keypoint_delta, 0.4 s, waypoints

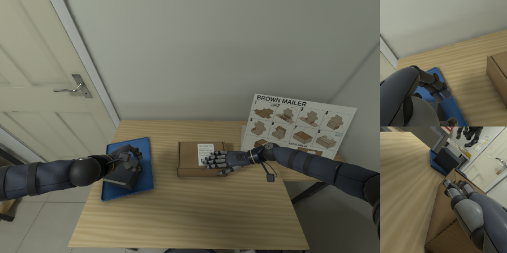R 157 682 338, -33 94 1, -94 -33 3, 32, tips 56 104 75, 28 145 94, 5 155 100, -18 146 97, -40 123 85. L -202 554 311, 37 93 8, 16 2 -99, 32, tips 16 -23 124, 24 -70 125, 6 -70 125, -10 -40 66, -21 -39 59. Base. Head 0 48. Camera 716, 0 74 67, 100 0 0

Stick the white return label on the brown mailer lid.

R499499500501499498509504498i500498501m499495505r500497503l500500501 L499500501500501495496501504t499504500i500495500m500495500r500500500l500500500 B500500500 E499501
